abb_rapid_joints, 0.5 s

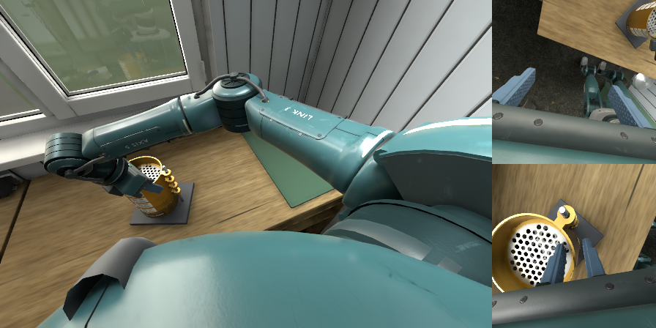R joints 83 -6 -97 73 -107 100 147, 459 39 972, 15 -34 -93, -92 -39 -1, 26. L joints 143 68 -108 105 -62 114 -140, 355 349 1277, 0 0 -100, 0 -100 0, 110. Torso joints 474. Base. Head -31 51. Camera 95 -39 1397, 55 -32 -77, -51 -86 0
T_ROB_R: MoveAbsJ [83.2,-5.6,-97.5,73.2,-106.8,99.5,146.6], vmax, fine, tool0;
T_ROB_R: g_MoveTo 26.3;
T_ROB_L: MoveAbsJ [142.5,67.8,-108.2,104.9,-62.4,114.4,-139.9], vmax, fine, tool0;
T_ROB_L: g_MoveTo 110.0;
Set_torso [474.0];
Set_base [0.0,0.0,0.0];
Set_head [-30.6,50.5];

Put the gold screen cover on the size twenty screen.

T_ROB_R: MoveAbsJ [91.8,1.6,-96.4,81.2,-99.8,102.1,146.1], vmax, fine, tool0;
T_ROB_R: g_MoveTo 45.9;
T_ROB_L: MoveAbsJ [142.4,67.7,-108.0,104.9,-62.4,114.5,-139.9], vmax, fine, tool0;
Set_base [0.1,0.0,0.0];
